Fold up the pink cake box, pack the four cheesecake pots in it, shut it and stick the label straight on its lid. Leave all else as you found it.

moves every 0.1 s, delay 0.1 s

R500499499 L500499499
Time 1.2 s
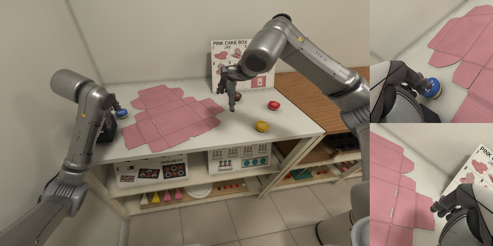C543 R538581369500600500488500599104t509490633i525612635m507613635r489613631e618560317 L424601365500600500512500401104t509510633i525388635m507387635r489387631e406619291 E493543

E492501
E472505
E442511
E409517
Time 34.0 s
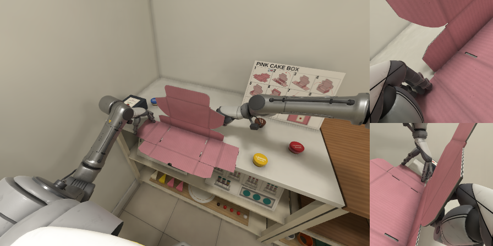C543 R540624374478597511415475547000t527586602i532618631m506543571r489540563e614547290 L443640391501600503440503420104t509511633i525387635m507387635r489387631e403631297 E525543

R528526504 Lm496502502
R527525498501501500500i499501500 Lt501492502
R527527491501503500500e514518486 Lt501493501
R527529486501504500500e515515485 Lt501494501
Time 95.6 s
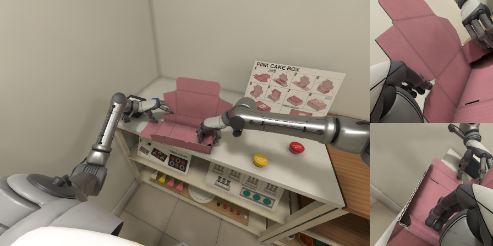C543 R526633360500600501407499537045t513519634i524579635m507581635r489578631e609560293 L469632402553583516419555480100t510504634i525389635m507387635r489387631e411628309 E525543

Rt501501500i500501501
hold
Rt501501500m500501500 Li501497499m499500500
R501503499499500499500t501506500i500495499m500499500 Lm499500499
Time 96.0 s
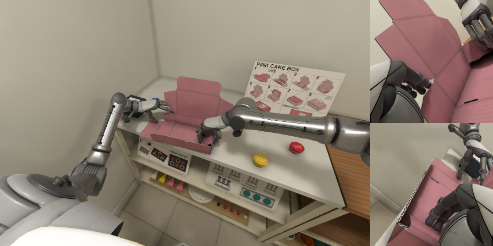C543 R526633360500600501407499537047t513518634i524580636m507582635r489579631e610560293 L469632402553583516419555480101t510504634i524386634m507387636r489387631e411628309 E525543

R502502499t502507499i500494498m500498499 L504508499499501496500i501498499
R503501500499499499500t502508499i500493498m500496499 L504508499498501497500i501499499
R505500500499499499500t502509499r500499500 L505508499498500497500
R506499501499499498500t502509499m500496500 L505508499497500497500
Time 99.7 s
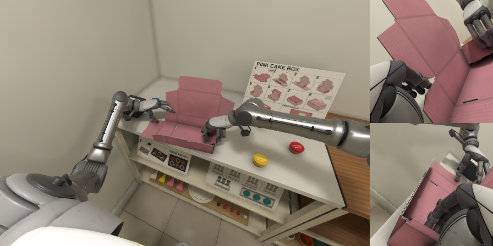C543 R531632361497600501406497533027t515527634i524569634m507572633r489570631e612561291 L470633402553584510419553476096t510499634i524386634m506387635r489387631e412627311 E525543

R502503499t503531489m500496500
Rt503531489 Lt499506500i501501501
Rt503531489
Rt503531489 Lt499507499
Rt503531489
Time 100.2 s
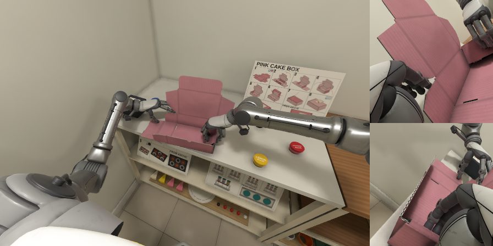C543 R531632361498600501406498534027t515528634i524569634m507572634r489571631e612560291 L470633402552585510419553476096t510499634i525387635m506387635r489387631e412627312 E525543

Rt503531489
Rt503531489 Lt499506499i501502501
Rt503531489
Rt503531489
Rt503531489
R502503500499500498500t502528491i499487496m500497500
Rt501522493i499490497m500498501r500500501
R501504501499500497500t502524492i499487496 L502506500498500499500
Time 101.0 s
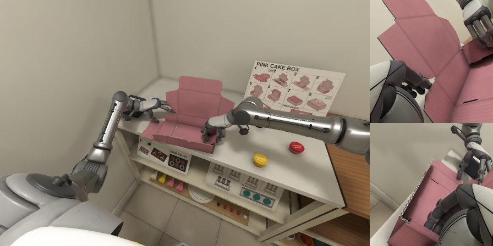C543 R531632361499600501406498533027t515528634i524569634m507572634r489571631e612560291 L470633402553584510419554476095t510499634i525388635m506387635r489387631e412627312 E525543

R501504502t502529490i498484495m499496500r500498500 L502507500496500499500
R500504503498499496500t502530489m499495499r500496499 L502507500496500499500
R500505504t502531489 L502507500496500500500i500501500
R500505504499499496500t502531489r500498500 L502507500495500500500
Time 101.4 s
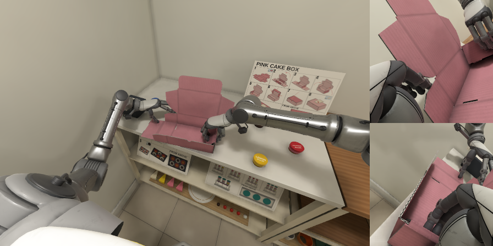C543 R530632362501600499405501532027t515527634i524568633m506572635r489570631e610560292 L470633403552585507418551473095t510499634i525389635m506387635r489387631e411626313 E525543

R500505503t503532488 L502507500496501499500
R501505502499500497500t502532488 Li500497499
R502505501t502532488m500497499r500498500 L502506499499500499500
R503505501t502532488 Li501495498
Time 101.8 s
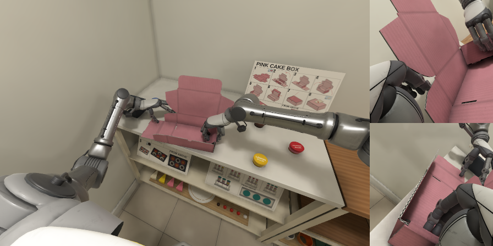C543 R531632363504600499405504532027t515527634i524567633m506572635r489570631e608559294 L470633403550586502417549472094t510499634i524391636m506387635r489387631e412624315 E525543

R504505500t502532488
R504505499t502531488 L501506498i501495498
R505505499500500500500t502531489m500496499
R506504499500500501500t502530489 Li501494498
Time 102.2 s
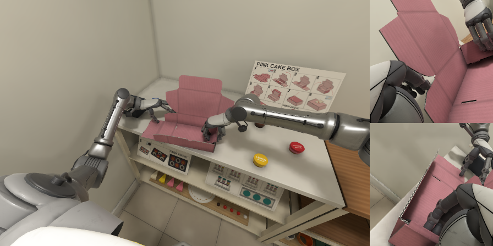C543 R532632363503600499405503531026t515528633i524568634m506572635r489571632e609560293 L470633403550587502417549471094t510499634i525390635m506387635r489387631e412624315 E525543

R506504498501500503500t501530489e505503496
R506504498501500504500t501529489i499484494m500495498r500496499 L502506499500500498500
R507503498501501504500t501529489
R506503498501501505500t501527490m500494498r500494499
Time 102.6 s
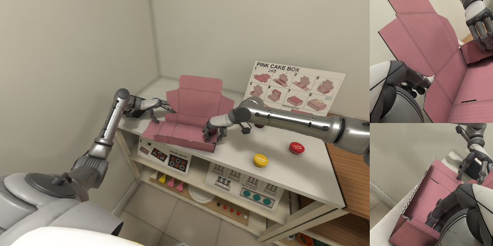C543 R533633363497600501405497531025t515530633i525570634m506573635r489572632e612561291 L470633403550587502417548471096t511499634i525386634m506387635r489387631e412624315 E525543

R506502498502500505500t500527490
R505502498502500505500t500526491r500493498 Li501500500
R505502498501501505500t500525491i497481494r500494498
R504501498501501504500t500525491i497481493
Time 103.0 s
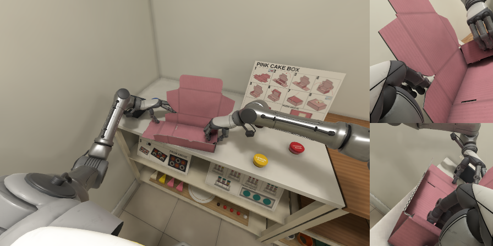C543 R533633362488599504406487531024t516532633i525571634m507573635r489573633e615566287 L470633403550587502417548471095t511498634i525386634m506387635r489387631e412624315 E525543

R504501498501500504500t500524491r500492498 Li500501500
R503501499501500503500t500527490i498477492m500490497r500491497
R503501499t500527490 Li500501500
R503501499500501501500t500527491
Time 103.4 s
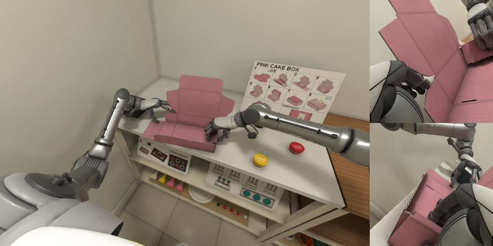C543 R533633362484599505406483530023t516533632i525571635m507573636r489573632e616568286 L470633403550586502418549471094t511498634i525389635m506387635r489387631e412624314 E525543

Rt500527490r500492498
Rt499527490 Li501497499
Rt499526490
Rt499526490
Rt499526490 Li501497498
Rt499526490
Rt499526490
Rt499526490 Li501496498
Rt499526491
Rt498526491i497477491
Rt498526491
Rt498526491
R502501499500501501500t497522493i499481494m499492498 Li501495498
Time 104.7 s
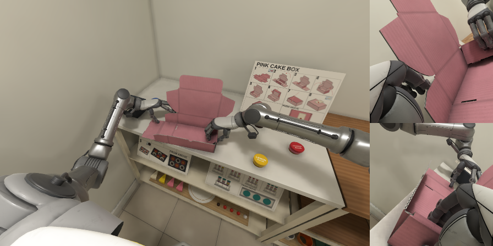C543 R533633362484599505406483530023t516532633i524571635m507573636r489572632e616568286 L470634403550586502418549471094t511498634i525389635m506387635r489387631e412624315 E525543

R502502499501501502500t497519494i499483494m499493498r501493498
R503502499502500505500t498525491i498478491m499491497r501492498 Li501495497
R502503499502500508500t498526490i498477491 Li501494497
R502503499503500510500t498526490
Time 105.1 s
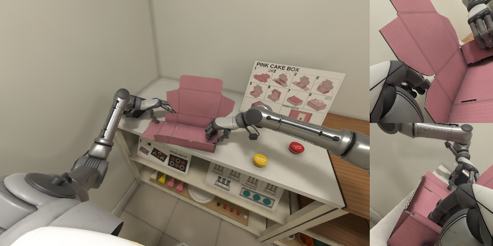C543 R533633362478597507407476530023t516532633i524570635m506572636r489571632e618571284 L470634403550586502418549471094t511498634i525387635m506387635r489387631e412624315 E525543

R501504499503499511500t498527490
R500505499503499511500t497526490 Li500494497
R499505499503499509500t497526491
R499505500502500506500t497526491r499492498
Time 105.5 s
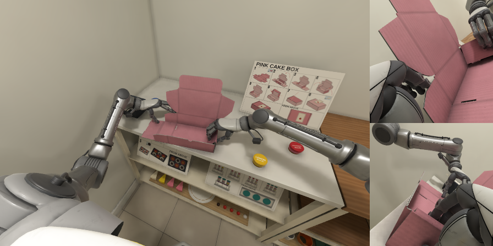C543 R533633363465593511411463527022t516533632i525569635m506571636r490571632e618580280 L470633403550587502417548471096t510499634i525386634m506387635r489387631e411624315 E525543

R498505500t497525491
R498506500500500501500t497525492m500493497
R499507500499500499500t497525492 Li501495497
R500507499499500498500t497525492r500492497
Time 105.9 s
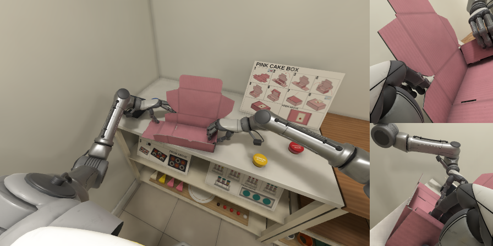C543 R533633363465593511411463527022t516533632i525569635m506571635r489571633e618580280 L470634403550587502417549471096t510499634i524385634m506387635r489387631e412624315 E525543

R501507499499500498500t496525492
R501508499499500498500t496525492 Li502496498
R502508499499500497500t496524492
R502508499498500496500t496524492e497494506
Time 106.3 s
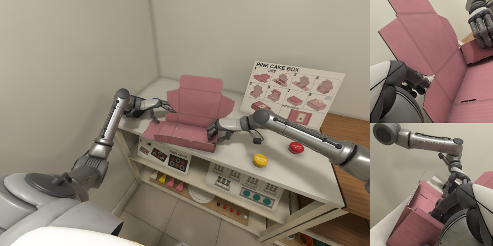C543 R534633363469594510410467527021t516533632i525569635m506571635r489571632e619578281 L470634403550586502418549471096t511498634i525385634m506387635r489387631e412624315 E525543

R502508499498500495500t496524492i497477491 Li501497498
R503508499498500495500t502527491i497484495m500492497r500493498
R504509498498500495500t502527491r500494498 Lt499507499
R504509498498500495500t502527490
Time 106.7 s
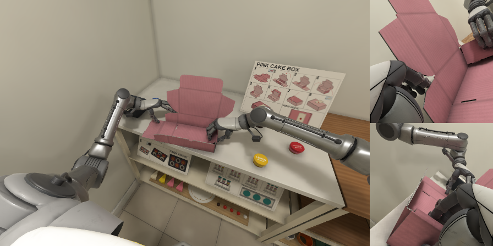C543 R534632363475596508408474527021t516534632i524570635m506572635r489571632e618573283 L470633403550586502418549471095t511497634i525385634m506387635r489387631e412624315 E525543

R503509499498501496500t502526490i498482494
Rt502525490r500494498
Rt502526490 Li500497498
Rt502526490
Rt502526490
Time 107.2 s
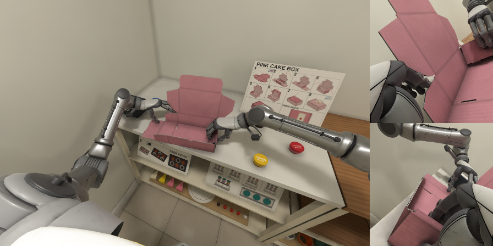C543 R534632363477597507407476528021t516535633i524571635m507572635r489572632e618572284 L470633403550586502418549471095t511498634i525385634m506387635r489387631e412624315 E525543

Rt502526490
Rt502526490
Rt502526490
Rt502526490
Rt502526490
Rt502526490
Rt502526490
Rt502526490 Li501497498
Rt502526490
Rt502526490
Rt502526490
Rt502526490
Rt502526490
Rt502526490 L502504502499499499500
R503508499t502526490 L503501506498497499500
R503506499t502526490 L502495513497495500500
R502504499t502526490 L499488521495494501500t499506499i500497498
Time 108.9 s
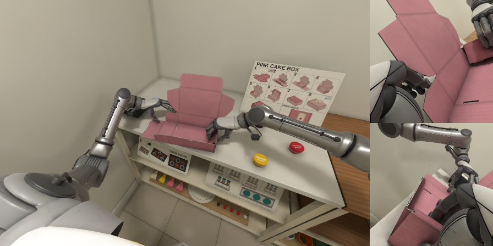C543 R534632362477597507407476528021t516535633i524571635m507572635r489572632e618572284 L471633406550587501418547466099t510502634i525386634m506387635r489387631e413623317 E525543

R501503500t502526490 L490480523494495502500t499505499i499500500
R501502500t502526490r500495498 L479476520494497503500t499505499
R500501499t502526490 L474477507497497504500t499505500i500499500
R500501499500500499500t502527489 L476482487502497505500i500499500e484498492
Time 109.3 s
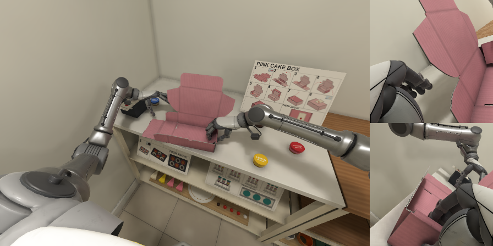C544 R534632362478597507407477528021t516534633i524570635m507571635r489571631e617571283 L463624412546589496419540458104t509509633i524388635m506387635r489387631e410615323 E525543

Rt503527489i499483494r500496499 L481487467507498507500e479512473
Rt503527489r500497499 L485490453509498509500e475519461
Rt503527489 L491492446509499509500e476518458
Rt503527489 L497494445508502508500e480515461
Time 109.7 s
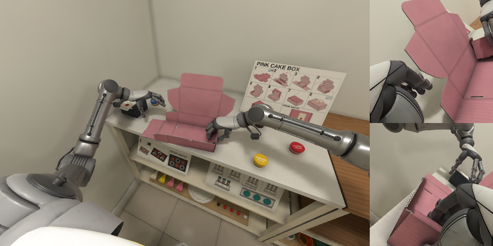C543 R534632362478597507407477528021t516534633i525570635m507571635r489571631e617571283 L456620396535593509416535459104t509510633i524389635m506387635r489387631e400621308 E525543

Rt503528489 L506495448505507507500
R501501498t503528489 L515496449502512506500
Rt503528489 L522495451499515505500
Rt503528489 L525495452498517505500
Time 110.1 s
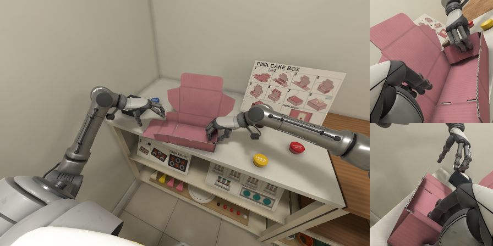C543 R534632362478597507407477528021t516534633i525570635m507571635r489571631e617571284 L459618378528595511409530471104t509510633i524389635m506387635r489387631e395624300 E525543

Rt503528489 L529497454498518505500e501498504
Rt503528489 L534499459498519504500e508499510
Rt503528489 L539500464498519503500e513500516
Rt503528489 L542501468499519503500e518500520
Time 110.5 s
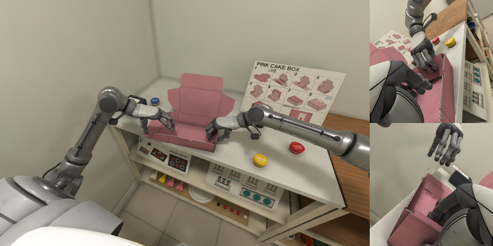C543 R534632362478597507407477528021t516534633i525569635m507571635r489571631e617571284 L471618360523597503403523494104t509510633i524389635m506387635r489387631e394623300 E525543

Rt503528489 L545502470500519503500e522501523
Rt503528489 L546503471500519502500e526501523
Rt503528489 L545506472499517502500e529504520
Rt503528489 L544511475500513501500e531508514
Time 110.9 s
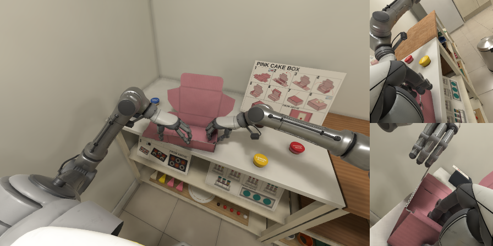C543 R534632362478597507407477528021t516534633i525569635m507571635r489571631e617571284 L492620346517598496404518523104t509510633i524389635m506387635r489387631e405624310 E525543

Rt503528489 L540518480500508501500e528512505
Rt503528489 L533524486500504500500e523514496
Rt503528489 L523523493
Rt504528488 L513519500
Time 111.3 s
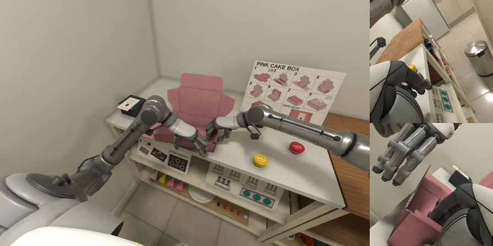C543 R534632362478597507407477528021t516534633i525570635m507571635r489571631e617571284 L505629340516599495406516530104t509510633i524389635m506387635r489387631e414628310 E525543

Rt504528488 L507511504
Rt504528488 L504504506
Rt504528489 L503500507
Rt504528489 L502500508
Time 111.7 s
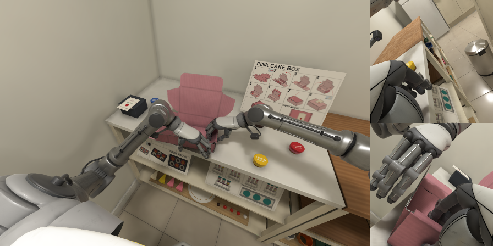C543 R534632362478597507407477528020t516534633i525570635m507571635r489571631e617571284 L507632342516599495406517530104t509510633i524389635m506387635r489387631e416629310 E525543

Rt504528489i497483494 L502500506
Rt504528488r500497500 L502499504
Rt504528488
Rt504528489
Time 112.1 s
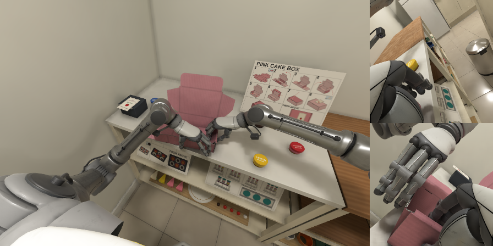C543 R534632362478597507407477528020t516534633i524570635m507571635r489571632e617571284 L508632345516599495406517530104t509510633i524389635m506387635r489387631e417628312 E525543

Rt504528489r500496499
Rt504528489
Rt504528488
Rt504528488
Rt504528488 Lr499500500
Rt504528488
Rt504528488
Rt504528489
Rt504528489
Rt504528488 L499498497
Rt504528488 L497498494
Rt504528488 L492493491
Rt504528488 L487487490500499500500
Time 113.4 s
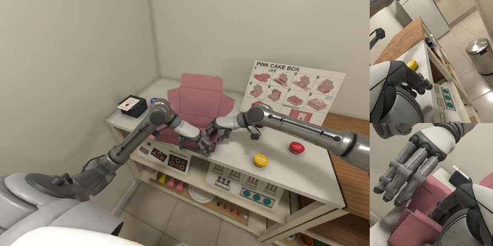C543 R534632362478597507407477528020t516534633i524570635m507571635r489571632e617571284 L507632344516599495406517530104t509510633i524389635m506387635r488387631e415628311 E525543

Rt504528488 L479478494500497500500e487495499
Rt504528488 L471471502500495500500e483490502
Rt504528488 L465472512499492499500e477488500
Rt504528488 L460480520499488498500e474490494
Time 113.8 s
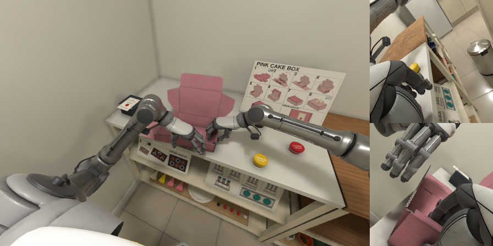C543 R534632362478597507407477528020t516534633i524570635m507571635r489571632e617571284 L497622343517598496405517525104t509510633i524389635m506387635r488387631e407625310 E525543

Rt504528488 L456489525499485498500e474494487
Rt504528488 L455494528500484498500e476496483
Rt504528488 L455496531500483497500e480497483
Rt504528488 L456498532500483497500e483498485
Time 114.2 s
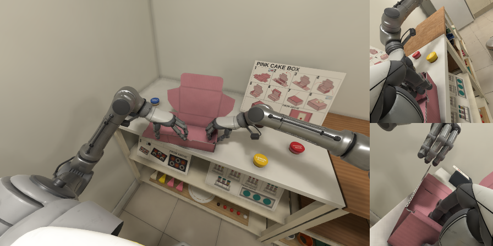C543 R534632362478597507407477528020t516534633i524570635m507571635r489571632e617571284 L479617354522598500402522504104t509510633i524389635m506387635r488387631e397623303 E525543

Rt504528488 L461500535500483497500e490499490
Rt504528488 L467502540501483496500
Rt504528488 L472503545502483496500
Rt504528488 L475504547502483496500
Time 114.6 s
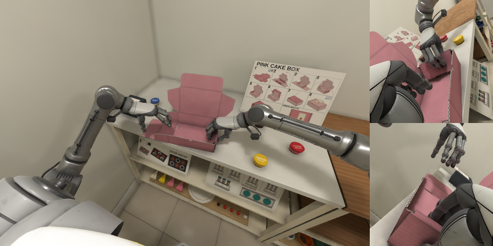C543 R534632362478597507407477528020t516534633i524570635m507571635r489571632e617571284 L463618371527596505406528480104t509510633i524389635m506387635r488387631e394623300 E525543

Rt504528488 L481505548501485495500
Rt504528488 L487505550499488494500
Rt504528488 L496506552495493493500e521494532
Rt504528488 L505506554492498492500e527487543
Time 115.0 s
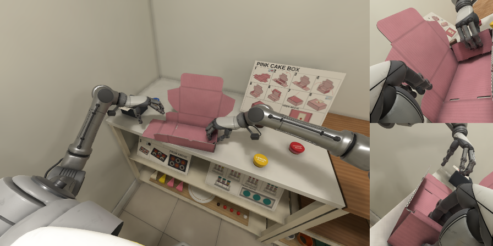C543 R534632362478597507407477528020t516534633i524570635m507571635r489571632e617571284 L456620392534594509414535462104t509510633i524389635m506387635r488387631e399621308 E525543

Rt504528488 L512506552491501492500e530481546
Rt504528488 L515506548492501492500
Rt504528488 L519508532494501494500
Rt504528488 L523512512498501497500
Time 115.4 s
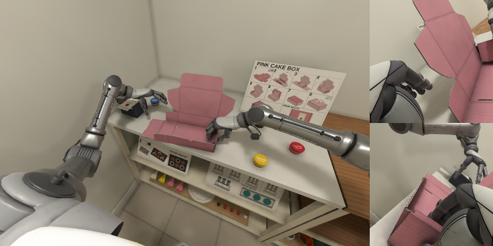C544 R534632362478597507407477528020t516534633i524570635m507571635r489571632e617571283 L461623412545589496418540458104t509510633i524389635m506387635r488387631e410613325 E525543

Rt504528488 L526514496501500498500
Rt504528488 L526514487502499499500
Rt504528488 L522514483503500500500
Rt504528488i499484495 L516514484504500499500
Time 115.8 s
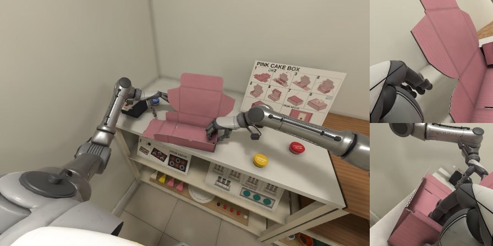C544 R534632362478597507407477528020t516534633i524570635m507571635r489571632e617571283 L471629411547588496419542458104t509510633i524389635m506387635r488387631e414619321 E525543

Rt504528488 L510512486504500499500
Rt504528488 L508510487504500499500
Rt504528488 L505507488507500498500
Rt504528488 L504507489510500496500
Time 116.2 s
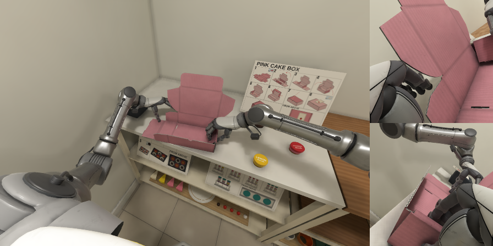C543 R534632362478597507407477528020t516534633i525570635m507571635r489571632e617571284 L475633406548588502419545461104t509510633i524389635m506387635r488387631e414625315 E525543

Rt504528488 L503508490511500495500
Rt504528488 L503508492509500495500i501498499
Rt504528488 L503509495506500496500i501497499
Rt504528488 L504509497502499496500i502496499
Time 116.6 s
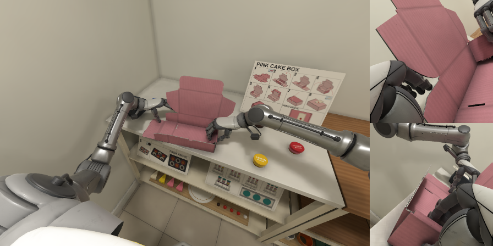C543 R534632362478597507407477528020t516534633i525570635m507571635r489571632e617571284 L475632405550585515420552470104t509509633i524391636m506387635r488387631e414628311 E525543

Rt504528488 Li502495498
Rt504528488 L504510498
Rt504529488m500493497 Lt500502499i501497499
Rt504529488 Li501497499
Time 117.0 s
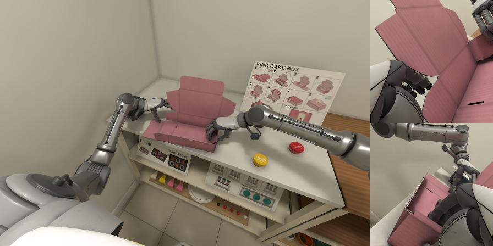C543 R534632362478597507407477528020t516534633i525569635m507571635r489570631e617571284 L474632405550585516420552469104t509509633i525388635m506387635r488387631e414628311 E525543

Rt504529488
Rt504529488
R500501500499500499500t504527489i498485495m500494498 Lt500503499
R501501499499501498500t503520493i498489497m500496499r500498500
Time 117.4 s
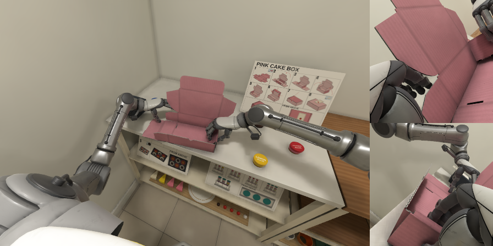C543 R534632362479597506407478528020t516534633i525569635m507571635r489570631e617571284 L474632405549586516420552469104t509509633i525387634m506387635r488387631e414628311 E525543

R502502499t502515495i499492498m500497499r500499500 Lt500502499
R503502499499501497500t501506498i500496499m500499499r500499500 Lt500500499i500499500
R504502499t500500499i501500500m500499500r500500499 Lt500498501
R505502498499500497500t500499500m500499500 Lt501496502i500501500
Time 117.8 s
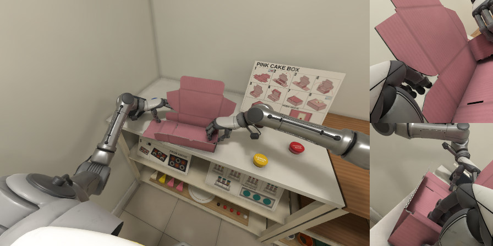C543 R535632362481598506407480530023t516533633i525571635m507572635r489572632e617569285 L475632405549586516420552469104t509509632i525386634m506387635r488387631e414628311 E525543

R505503498499501497500t500499500i499500500m500500499r500501500
R505503498499501497500t500499500m500500499
R504503498499501497500t500498500i500501500m500502500r500502500 Lt500500499i500501500
R504503498499503497500t499493500i500504499m500505500r500506500 Lt500501499i500503501
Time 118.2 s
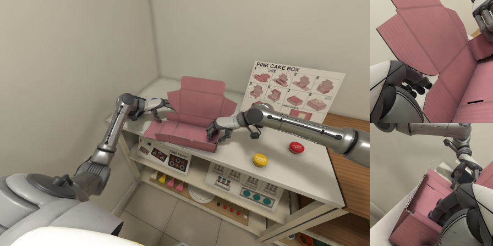C543 R536632362485599505406484531027t516531633i525574636m507575635r489575632e618567285 L475632405549586515420552469101t509505634i525388634m506387635r488387631e414628311 E525543

R503503497499505497500t499495501m500503500r500503500e501489502 Li500505501
R502503497500507497500t499494501i500505499m500506500r500505500 Li500506502
R500503496501509497500t499496501i500504500m499505501r500504499 Li500506502
R500502495501510497500t499493500i500508500m499508500r500506499
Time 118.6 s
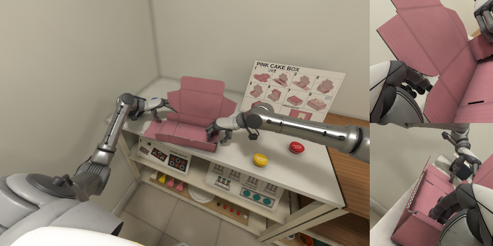C543 R536633361489599507409488540042t514524634i525581635m507583635r489583631e619562285 L475632405550585515420552469099t509506633i525395637m506387635r488387631e414628311 E525543

R499502495500510497500t499496500i500504500m499504500r500503499 Li500499499
R499502496500510497500t499495500i500503500m500506500r500504500 Li500493498
R499501496501509497500m500501500 Li500492498
R498501496501509498500t499494500i500504501m501502500r500504500 Li500495499
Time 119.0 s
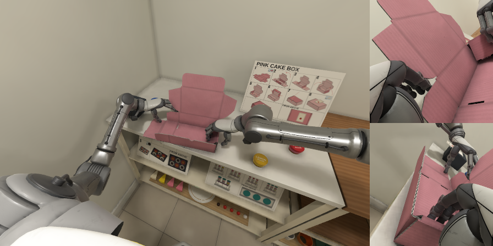C543 R536633359495600508415491552054t513518634i525585635m506589635r489590631e620561284 L475632405550585515420552469100t509506633i524391636m506387635r488387631e414628311 E525543

R498502496501510498500t499497500i500502501m501499500r500501500 Li501495498
R498502496501511497500t499495500i500504500m500503500r500503500
R496501496500512497500t500498500i500501500m500501500r500501501
R495501496500514497500t499495500i500504500m500504500r500503500 Li501499500
